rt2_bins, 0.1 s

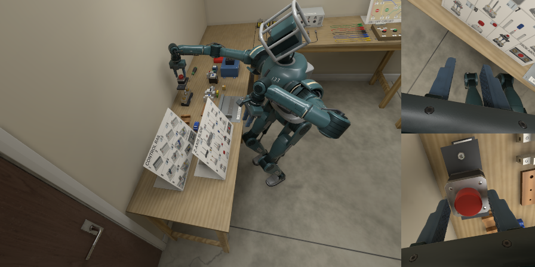R 534 -492 1063, 0 0 -100, -84 54 0, 53. L 381 217 1160, 30 -6 -95, -19 -98 0, 35. Base. Camera 717 807 1912, -11 -64 -76, -92 35 -16

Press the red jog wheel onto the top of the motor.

0 128 127 134 128 129 128 133 128 128 128 128 128 128 174 128 128 128
